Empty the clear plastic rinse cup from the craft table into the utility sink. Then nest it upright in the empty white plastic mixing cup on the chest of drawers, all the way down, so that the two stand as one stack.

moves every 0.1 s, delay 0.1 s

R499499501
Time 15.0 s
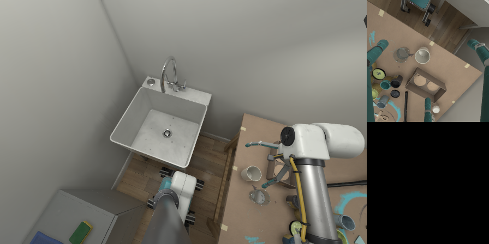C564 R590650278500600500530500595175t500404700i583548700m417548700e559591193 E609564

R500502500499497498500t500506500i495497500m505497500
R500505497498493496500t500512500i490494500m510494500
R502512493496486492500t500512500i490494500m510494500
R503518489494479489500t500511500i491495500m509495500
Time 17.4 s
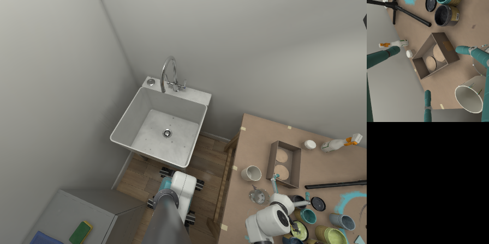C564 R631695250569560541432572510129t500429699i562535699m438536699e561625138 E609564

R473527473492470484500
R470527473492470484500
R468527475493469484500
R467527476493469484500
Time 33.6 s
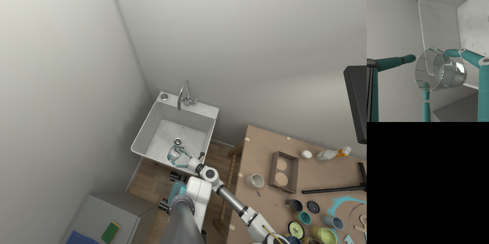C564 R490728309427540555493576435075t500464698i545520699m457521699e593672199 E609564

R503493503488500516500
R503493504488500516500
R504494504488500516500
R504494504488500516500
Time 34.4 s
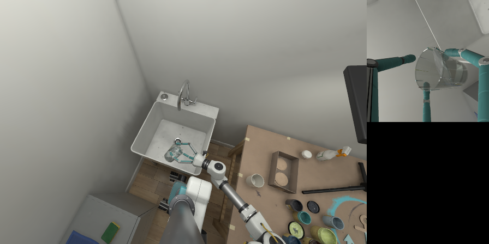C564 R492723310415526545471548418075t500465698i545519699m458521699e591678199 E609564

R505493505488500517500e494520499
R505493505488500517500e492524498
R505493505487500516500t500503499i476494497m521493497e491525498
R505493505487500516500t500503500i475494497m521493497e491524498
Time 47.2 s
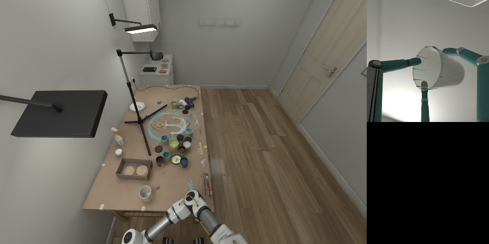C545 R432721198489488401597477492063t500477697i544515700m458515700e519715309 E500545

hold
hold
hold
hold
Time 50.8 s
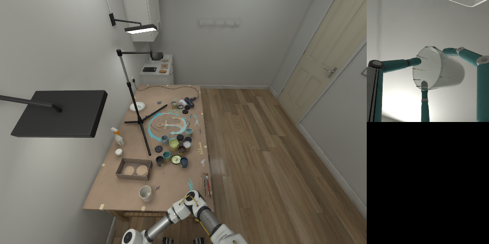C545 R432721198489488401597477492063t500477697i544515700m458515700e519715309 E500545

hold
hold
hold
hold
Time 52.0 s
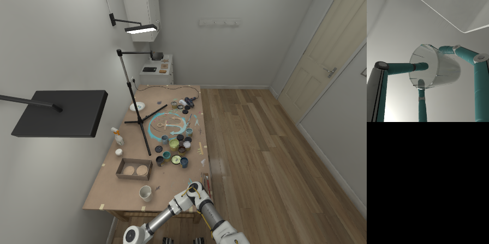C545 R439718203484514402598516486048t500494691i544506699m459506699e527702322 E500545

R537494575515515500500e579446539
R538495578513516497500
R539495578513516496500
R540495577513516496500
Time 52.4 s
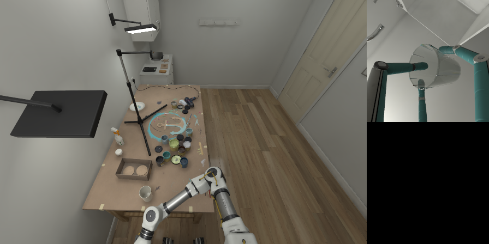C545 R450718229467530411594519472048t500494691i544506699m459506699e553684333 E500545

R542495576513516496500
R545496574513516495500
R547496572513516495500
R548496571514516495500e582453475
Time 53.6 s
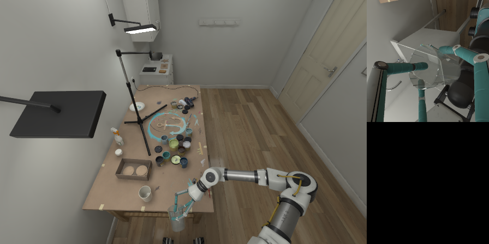C545 R498718303436568465568530434048t500494691i544506699m459506699e627648302 E500545

R566498552515518495500
R566498552516519494500
R566498551516520494500
R566497550517522494500
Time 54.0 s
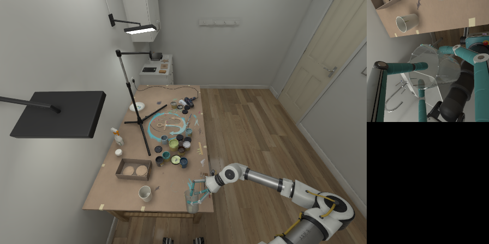C545 R522718325435576495553541426048t500494691i544506699m459506699e640649281 E500545

R566497550518523493500
R566498551519524493500
R564498553519524493500
R562499555520525493500
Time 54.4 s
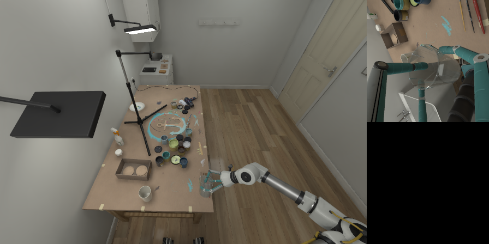C545 R541718343441577524538553424048t500494691i544506699m459506699e646653263 E500545

R559499556520525493500
R558499557520526493500
R556499559519525493500
R554499561518523493500
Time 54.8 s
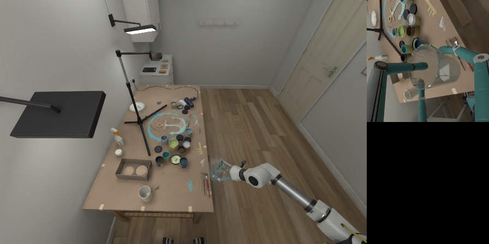C545 R562718365458572556520567429048t500494691i544506699m459506699e648656257 E500545

R552499564518522494500
R550499564517520494500
R546500559515518495500
R540499552513516495500
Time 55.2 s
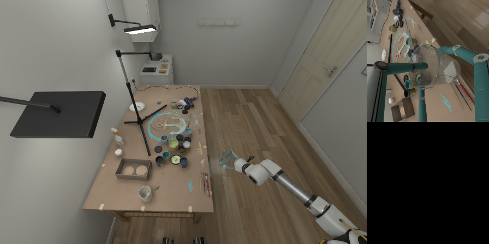C545 R580718388478561576509579439048t500494691i544506699m459506699e647655262 E500545

R530499540510513496500e494494521
R521499529507510497500e496495516
R511498516e497496510
R505498507502503499500e499498504
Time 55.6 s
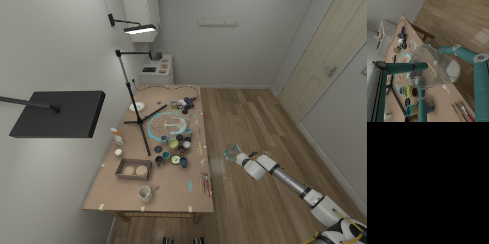C545 R590717400489554583505584446048t500494691i544506699m459506699e645652268 E500545

hold
hold
hold
hold
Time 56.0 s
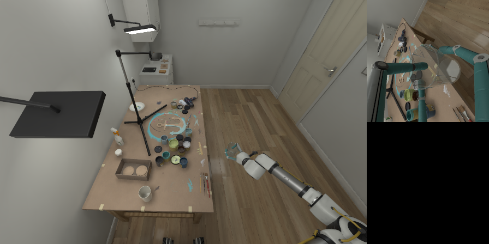C545 R590717401490554584504584446048t500494691i544506699m459506699e645652269 E500545

hold
hold
R497498498
hold
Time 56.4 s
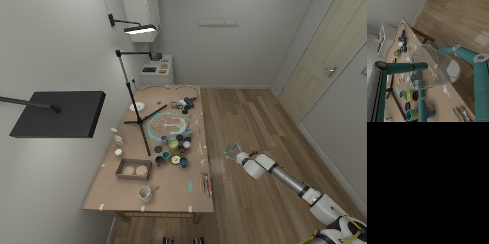C545 R590717400490554584504584446048t500494691i544506699m459506699e645652269 E500545

hold
hold
hold
hold
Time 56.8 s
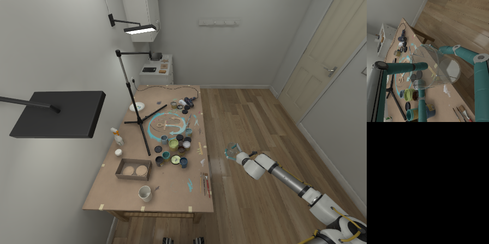C545 R590717400490554584504584446048t500494691i544506699m459506699e645652269 E500545

B500499500
B500496502
B501491504
B502485507
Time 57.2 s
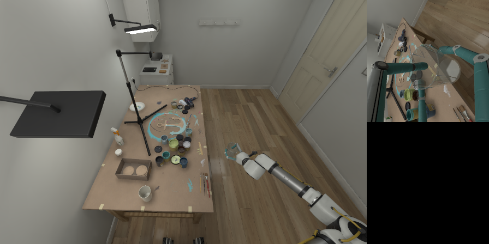C545 R591717401490554584505584446048t500494691i543506699m459506699e646652269 E500545

B503479509
B503473512
B504468514
B504464516
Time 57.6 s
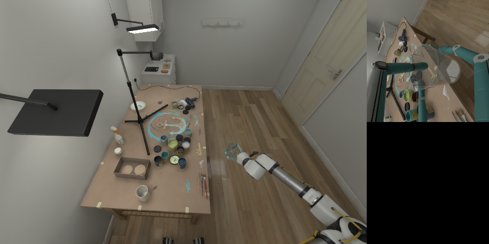C545 R592717401490554584504584446048t500494691i544506699m459506699e645653267 E500545

B505460518
B506456520
B507452522
B507448524
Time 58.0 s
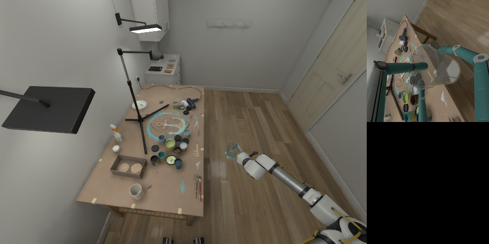C545 R592717401490554584504584446048t500494691i544506699m459506699e647653268 E500545

B507445525
B507442526
B508440527
B509438528
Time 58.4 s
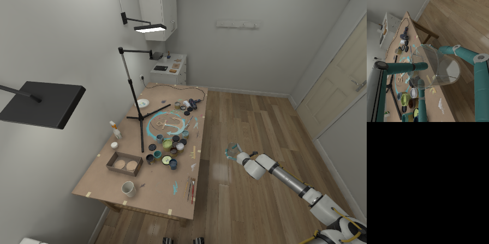C545 R591717401490554584504584446048t500494691i544506699m459506699e643653267 E500545

B509437528
B508436529
B508436529
B509436529
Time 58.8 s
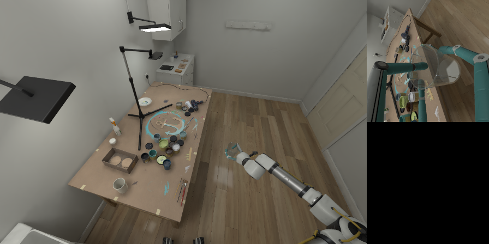C545 R590717401490554584504584446048t500494691i544506699m459506699e642652267 E500545

B509437529
B509438528
B508439527
B508441526
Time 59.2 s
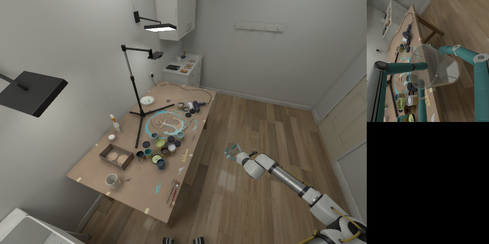C545 R590717400490554584504584446048t500494691i544506699m459506699e642652267 E500545

B507444526
B507447524
B507450523
B506454521
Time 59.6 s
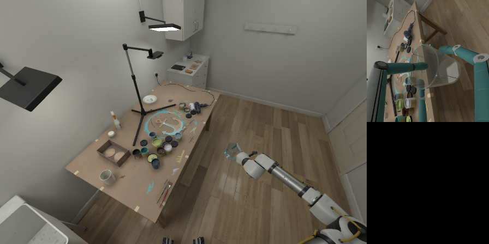C545 R589717400490554584504584446048t500494691i544506699m459506699e644652269 E500545

B505458519
B505462517
B504467515
B503472513
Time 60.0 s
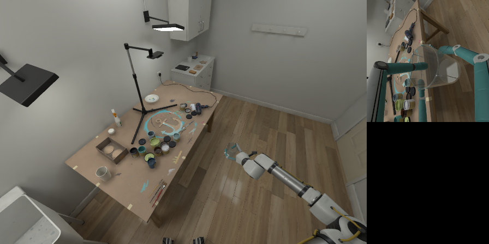C545 R589717400490554584504584446048t500494691i544506699m459506699e643652269 E500545

B503477510
B502482508
B501488505
B501493503
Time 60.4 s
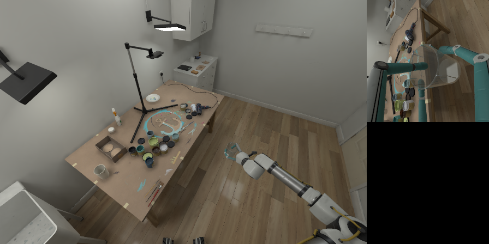C545 R588717400490554584504584446048t500494691i544506699m459506699e643652269 E500545

hold
B502498500
B504496500
B507493500
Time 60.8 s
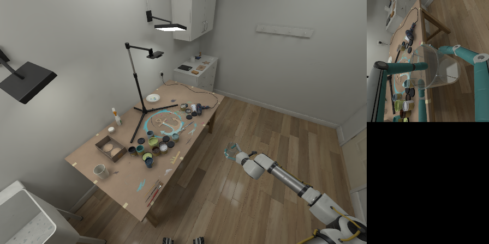C545 R589717401490554584505584446048t500494691i543506699m459506699e645652269 E500545

B510490500
B513487500
B515484499
B517482499
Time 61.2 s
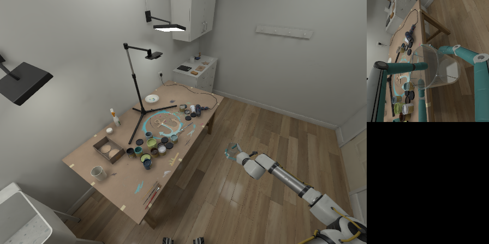C545 R591717400490554584504584446048t500494691i544506699m459506699e645652268 E500545

B520480500
B523479500
B525476500
B527474499
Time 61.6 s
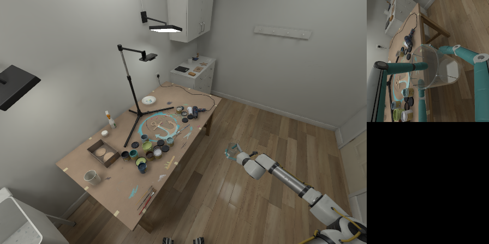C545 R591717400490554584504584446048t500494691i543506699m459506699e645652267 E500545

B529471499
B531469499
B533467500
B535465500
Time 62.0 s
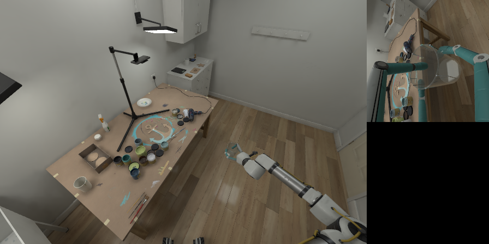C545 R591717401490554584504584446048t500494691i544506699m459506699e646652268 E500545

B537463499
B539461499
B541460499
B542458499
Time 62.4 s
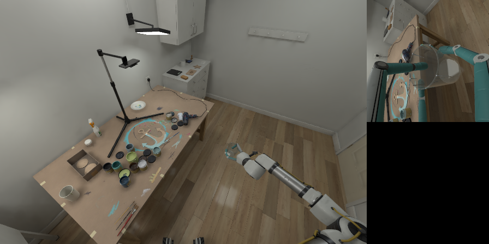C545 R591717400490554584504584446048t500494691i544506699m459506699e646652268 E500545

B543457499
B545455499
B547454499
B548452500
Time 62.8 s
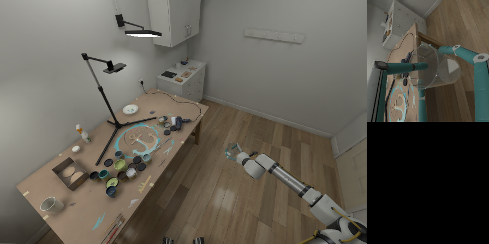C545 R591717400490554584504584446048t500494691i544506699m459506699e646652269 E500545

B549451500
B550450499
B551450499
B551449499
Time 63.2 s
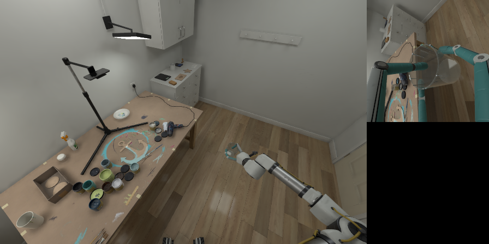C545 R591717400490554584504584446048t500494691i544506699m459506699e643652265 E500545

B552448499
B553448499
B553448499
B553447499
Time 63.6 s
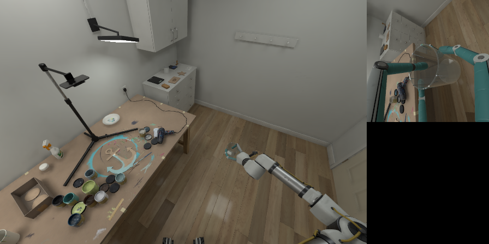C545 R590717400490554584504584446048t500494691i544506699m459506699e642652265 E500545

B553447499
B553447499
B553447499
B553447499
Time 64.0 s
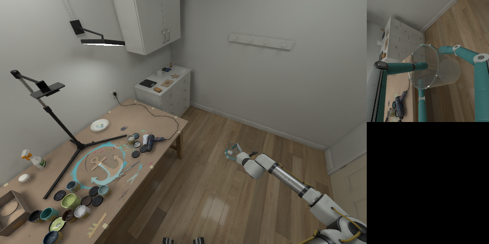C545 R590717400490554584504584446048t500494691i544506699m459506699e645652268 E500545

B553447499
B552448499
B552449499
B551450499
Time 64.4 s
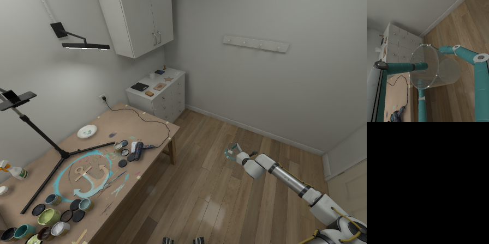C545 R590717400490554584504584446048t500494691i544506699m459506699e642652266 E500545

B550450499
B549451499
B548452499
B546454499
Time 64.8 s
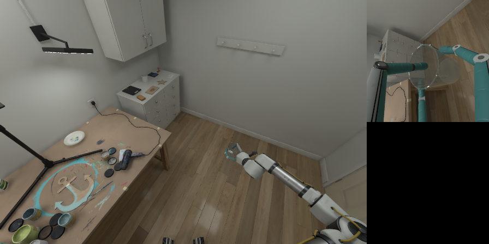C545 R590717400490554584504584446048t500494691i544506699m459506699e645652268 E500545

B545455499
B544456499
B543458499
B541460499
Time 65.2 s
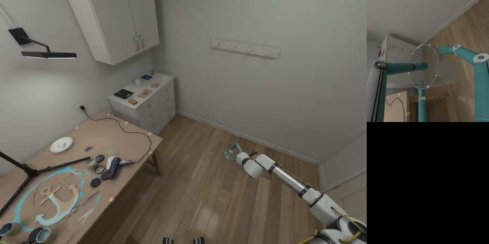C545 R590717400490554584504584446048t500494691i544506699m459506699e642652266 E500545

B539461499
B537463500
B536465500
B534467499
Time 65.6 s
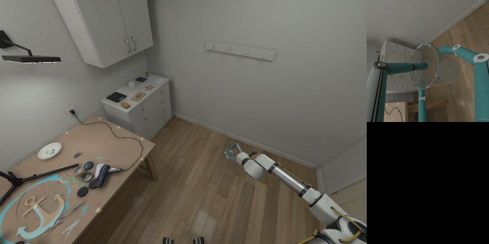C545 R590717400490554584504584446048t500494691i544506699m459506699e644652268 E500545

B531469499
B529471500
B527473500
B525475499
